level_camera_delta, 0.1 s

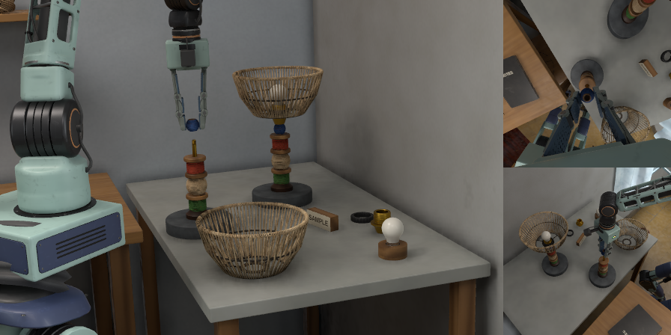R -151 347 1889, 1 100 0, 100 -1 8, 30. Base. Camera 1350, -1 24 97, 100 4 0

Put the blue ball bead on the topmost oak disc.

R500516497500500500490 B500500500
